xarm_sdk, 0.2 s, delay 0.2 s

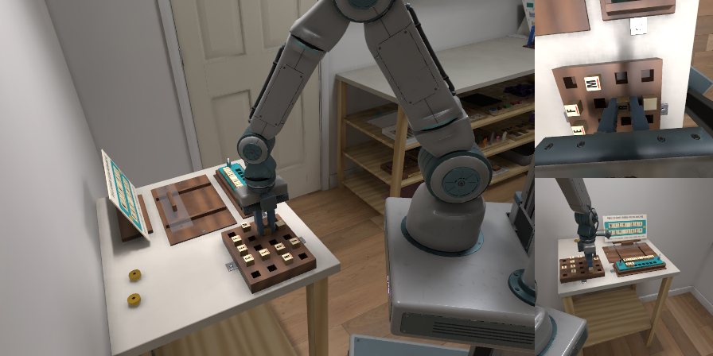R 451 14 45, 0 0 -100, -80 -60 0, 18. Base. Camera 243 714 615, 23 -83 -51, -97 -22 -8
arm.set_servo_cartesian([451.0, 14.3, 45.0, 180.0, 0.2, -53.4])
arm.set_gripper_position(138)
base.move(0.0, 0.0, 0.0)

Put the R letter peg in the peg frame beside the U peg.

arm.set_servo_cartesian([455.7, 5.0, 97.1, 180.0, 0.2, -53.4])
arm.set_gripper_position(0)
